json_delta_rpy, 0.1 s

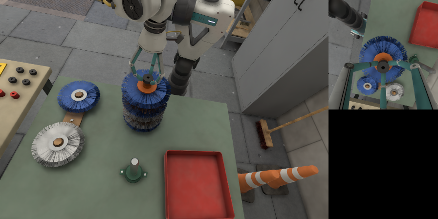R 368 -146 313, 0 0 -100, 100 -9 0, 32, tips 0 -23 199, 19 11 199, -20 12 199. Base. Camera 785 -73 782, -54 3 -84, -22 96 17

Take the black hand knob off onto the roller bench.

{"arm": {"position": {"x": 0.1, "y": -0.4, "z": 4.1}, "grip": 0.10}}
